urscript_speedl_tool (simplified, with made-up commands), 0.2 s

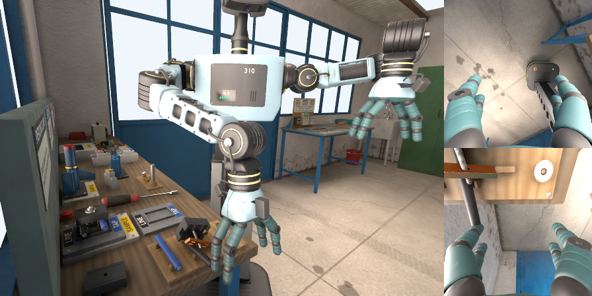R 57 290 360, 8 99 -12, 81 0 59, 107, tips 19 -62 131, 19 62 131, -19 62 131, -19 -62 131. L 402 74 536, 0 100 0, -100 0 5, 112, tips 19 66 131, 19 -66 131, -19 -66 131, -19 66 131. Base. Camera 327, 1 22 98, 100 -3 0

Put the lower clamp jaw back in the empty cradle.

right: speedl(in_tool([0.019, 0.000, 0.005, 0.00, 0.00, 0.00]), a=5)
right: rq_move(10)
right: set_thumb([0.000, 0.000, 0.000])
right: set_index([0.000, 0.000, 0.000])
right: set_middle([0.000, 0.000, 0.000])
right: set_ring([0.000, 0.000, 0.000])
left: speedl(in_tool([0.000, 0.000, 0.000, 0.00, 0.00, 0.00]), a=5)
left: rq_move(0)
left: set_thumb([0.000, 0.000, 0.000])
left: set_index([0.000, 0.000, 0.000])
left: set_middle([0.000, 0.000, 0.000])
left: set_ring([0.000, 0.000, 0.000])
set_base([0.000, 0.000, 0.00])
